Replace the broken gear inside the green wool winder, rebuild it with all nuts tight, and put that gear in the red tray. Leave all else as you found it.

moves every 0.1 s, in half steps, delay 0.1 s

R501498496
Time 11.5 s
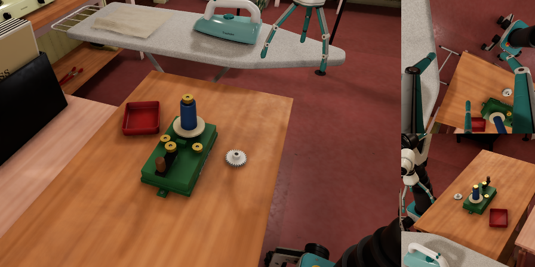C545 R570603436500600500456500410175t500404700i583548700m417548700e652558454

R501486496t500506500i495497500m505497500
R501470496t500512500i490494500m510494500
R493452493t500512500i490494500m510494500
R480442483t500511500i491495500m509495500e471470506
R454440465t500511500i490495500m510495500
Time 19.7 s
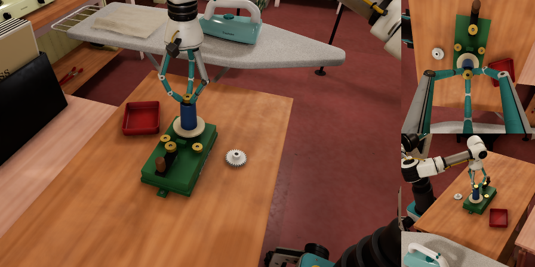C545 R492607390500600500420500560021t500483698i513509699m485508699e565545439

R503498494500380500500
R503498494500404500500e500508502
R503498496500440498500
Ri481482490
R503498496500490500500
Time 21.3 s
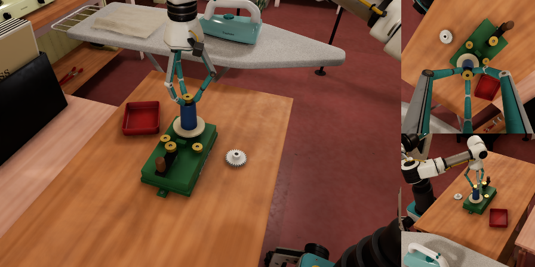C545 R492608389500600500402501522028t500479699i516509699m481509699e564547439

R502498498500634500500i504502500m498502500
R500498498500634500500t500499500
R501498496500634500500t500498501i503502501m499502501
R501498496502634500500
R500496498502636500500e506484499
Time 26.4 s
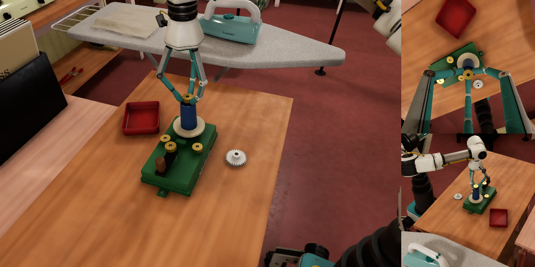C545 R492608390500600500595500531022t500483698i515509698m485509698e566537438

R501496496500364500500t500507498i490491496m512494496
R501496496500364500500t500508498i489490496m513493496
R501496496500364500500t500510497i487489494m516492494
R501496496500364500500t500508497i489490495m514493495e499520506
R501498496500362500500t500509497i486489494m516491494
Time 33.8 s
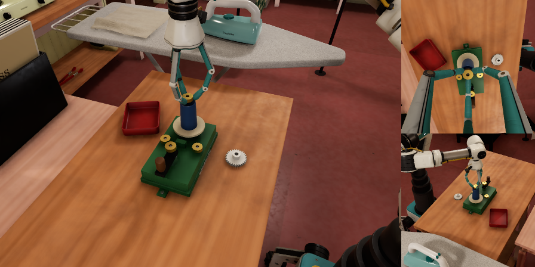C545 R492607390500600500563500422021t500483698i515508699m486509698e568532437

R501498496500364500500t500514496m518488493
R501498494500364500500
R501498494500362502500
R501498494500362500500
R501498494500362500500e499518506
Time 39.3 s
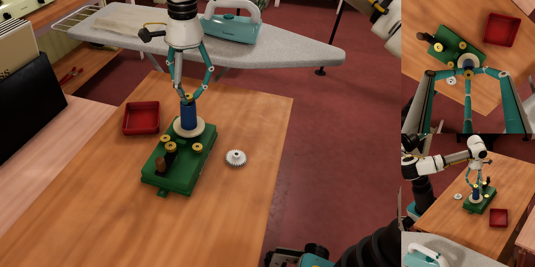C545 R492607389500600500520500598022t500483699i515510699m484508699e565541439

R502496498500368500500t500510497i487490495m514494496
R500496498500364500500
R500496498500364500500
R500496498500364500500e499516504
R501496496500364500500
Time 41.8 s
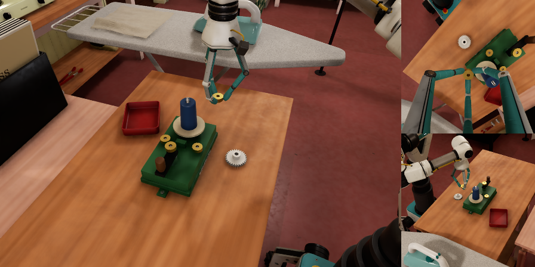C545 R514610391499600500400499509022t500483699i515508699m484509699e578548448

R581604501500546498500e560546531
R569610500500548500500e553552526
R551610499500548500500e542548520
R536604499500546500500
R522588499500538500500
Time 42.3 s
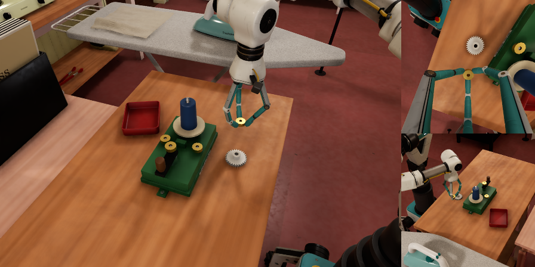C545 R529633392500600500409500542022t500484699i515509699m484509699e590557455

R512570498500530500500
R504548499500520500500
R502532498m513494496
R500516498
hold
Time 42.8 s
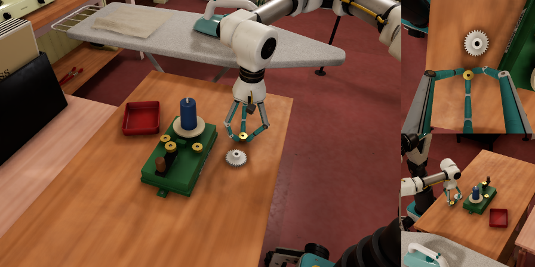C545 R531646392500600500418500558022t500484699i515509699m484509699e592564456

hold
hold
hold
R500498498500498500500t500506499i490494497m509495497
Rt500502499i497498499m503498499
Rt500499500i501500500m499500500
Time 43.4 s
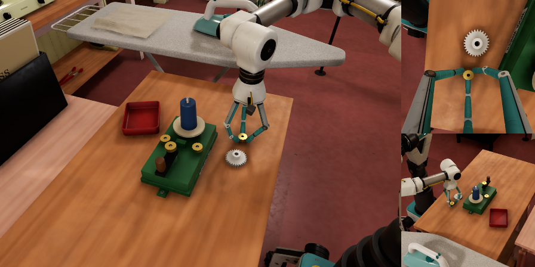C545 R531646392500600500418500557022t500483699i515509699m484509699e592564456

R501494496t500499500i501501500m499501500
R501482496t500499500i501501500m499501500
R501464496500502500500t500498500i502501500m498502500
R496436497500512500500t500494500i505503500m495503500
R488410496500522500500t500488500i510506500m491506500
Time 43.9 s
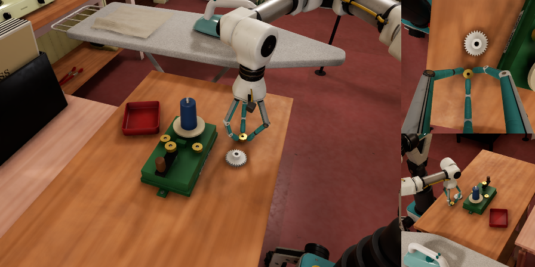C545 R531643392500600500418500557028t500480699i517510699m481511699e592563456

R476390497500534500500t500486500i512507500m489506500e491450493
R462382495500540500500
R449382493500544500500
R437386491500544500500
R424394491500546500500
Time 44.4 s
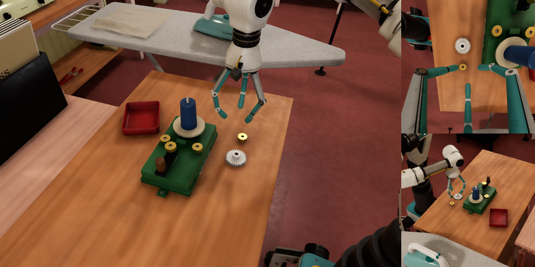C545 R524621392500600500436500577057t500465699i530518699m470517699e588554454

R414402492500546500500
R404414490502546500500e434450456
R398430490502544500500
R400456490502544500500
R410484491500544500500
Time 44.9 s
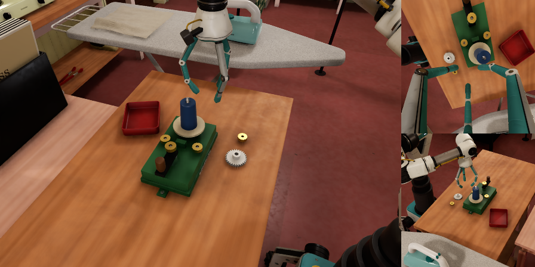C545 R504602390501600500464500593057t500465699i530518699m470517699e575543445

R430520494500538502500
R452550495502532502500
R476574497
R490584497
R498580498500502502500
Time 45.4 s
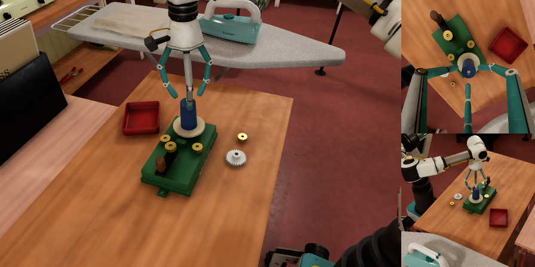C545 R492610390501600500487500599057t500465699i530518699m470517699e565544439

R500566498e501530508
R503546496
R503530496
R503516496
hold
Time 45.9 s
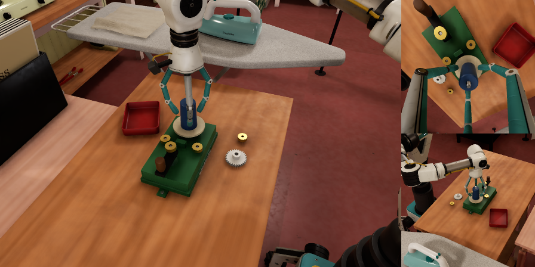C545 R492622390500600500488500599057t500465699i530518699m470517699e565550441

hold
hold
Rt500502500i498499500m502499500
Rt500507500i493496500m507496500
Rt500511500i490494500m510494500
R500498498500498500500t500511500i490494500m510494500
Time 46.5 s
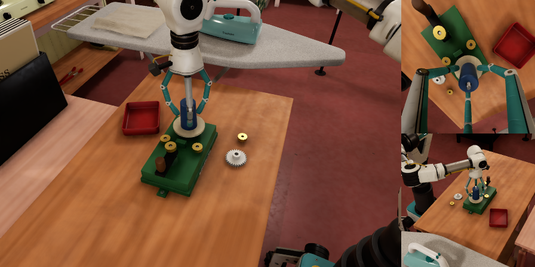C545 R492622390500600500488500599048t500470699i526515699m474515699e565550441

Rt500501500i497498500m503499500
R500496498t500504498i492496497m508496497
R501484496t500509497i486492495m515492495
R501466496500502500500t500512496i484491494m517491494
R501444496t500511497
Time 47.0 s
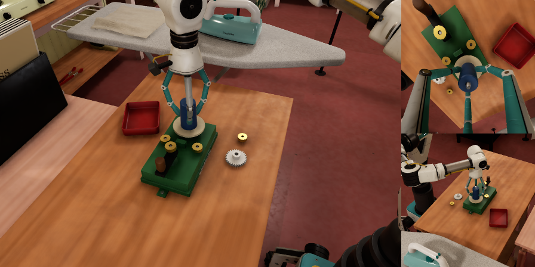C545 R492621390500600500487500599038t500475699i522512699m478512699e565550441

R503430496m515491495
R503422496
R501420496i484492495
R501418496
R500420498500502500500
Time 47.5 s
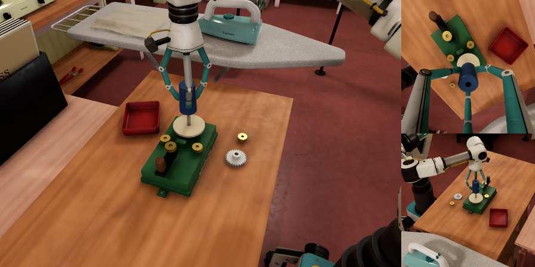C545 R492607389500600500488500599037t500475698i522513699m478512699e565545440

R503430507500508500500
R507446521500516500500e514472502
R512478546502528500500
R516508569502538498500
R520542584500544498500
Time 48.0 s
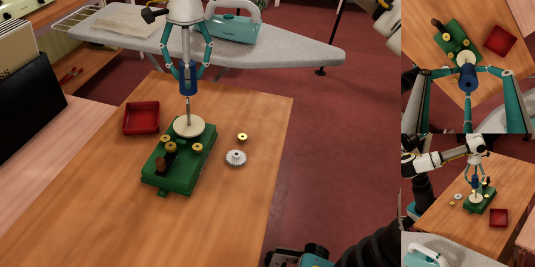C545 R493596394500600500498500600037t500475698i522513699m478512699e567539439

R521568592500546500500
R520590588500546500500
R519600577502546500500
R515610565502546500500
R513614552502548500500
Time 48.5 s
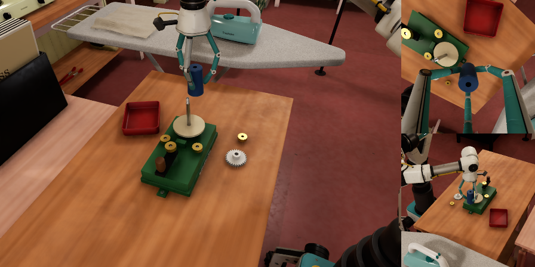C545 R497613413500600500531500595037t500475698i522513699m478512699e577546448

R511614538500546500500e523548520
R508606525500546500500
R504588513500540500500
R501568504502532500500
R502548500
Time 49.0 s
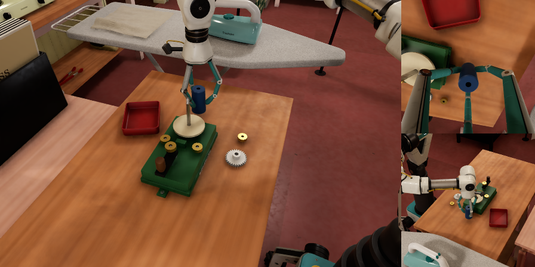C545 R498636420501600500560500580037t500475698i522513699m478512699e581556451

R500530498
R500514498500502502500
R500504498
hold
hold
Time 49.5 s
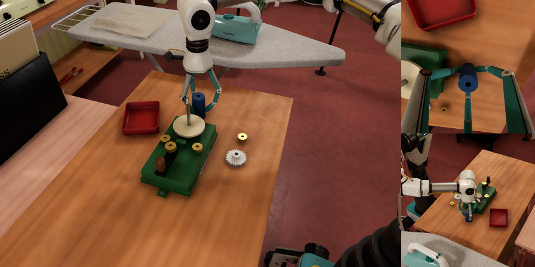C545 R498641420500600500565500576037t500475698i522513699m478512699e581559452

Rt500507498i488494496m512493496
Rt500502499i496498499m504498499
Rt500499500i501500500m499500500
R502494498t500499500i501501500m499501500
R502480498t500499500i501501500m499501500
R501462496t500498500i502501500m498501500
R499438494500502500500t500494500i505503500m495503500
R499422490500508500500t500488501i510506500m490506500
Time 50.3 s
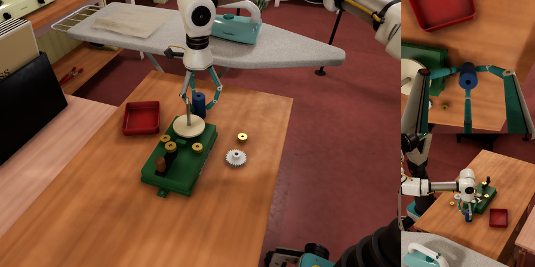C545 R498638420500600500565500576044t500472698i524514699m475514699e582558452

R497416477500522500500t500484501i514508500m486508500
R493418461500536500500t500482501i516509500m485509500e482458485
R489432438500544498500t500483500i515509500m485509500e471462480
R483446419500546498500t500489500
R480468400500546500500
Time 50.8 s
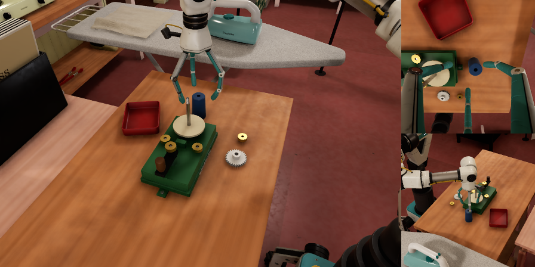C545 R497622413500600500579500561092t500447699i545526699m455526699e580550450

R479486390500548500500
R479512394500548500500
R483530407500546500500
R487546436500538500500
R493550461500528500500
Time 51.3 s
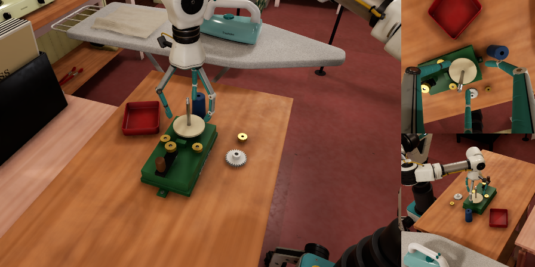C545 R493623393500600500595500531098t500444699i548528699m452527699e568548442

R499544482
R501532492
R501518496
hold
hold
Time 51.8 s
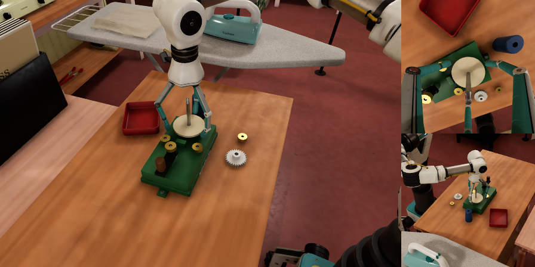C545 R492630390500600500597500523098t500444699i548528699m452527699e564551441

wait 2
Rt500506500i495497500m505497500
Rt500512500i490494500m510494500
Rt500512500i489494500m511494500
Rt500502500i497498500m503499500
R502496498500498500500t500505499i492495499m508496499
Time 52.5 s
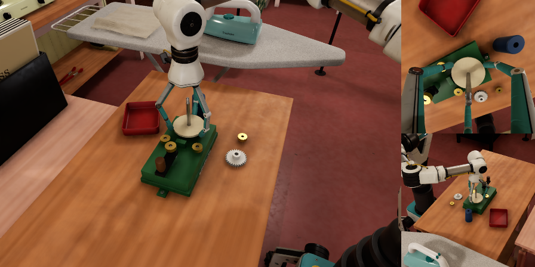C545 R492631390500600500597500523084t500452699i542525699m458524699e564552441

R503494496t500511498i485491498m516491498
R503480496t500514498i481489497m519489497
R501462496500502500500e504480499
R501442496m517490498
R500426498
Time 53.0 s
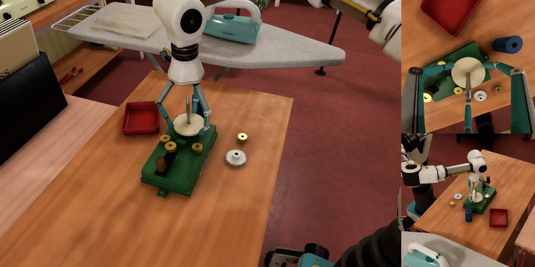C545 R492628390500600499597500523082t500453699i541524699m459524699e565550441

R500418498
R500416498
R501416496
R503416496
R503416496
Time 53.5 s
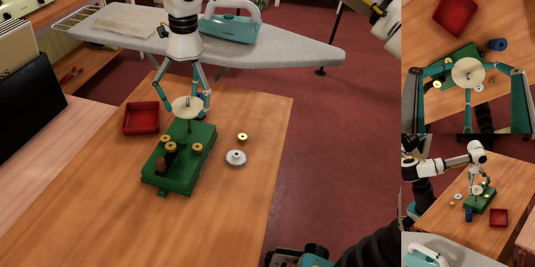C545 R492612390500600499597500522082t500453699i541524699m459524699e566543439

R504418499502502500500
R519432509502512500500
R537448523502524500500e542474518
R564478544500536500500
R589504559500542500500
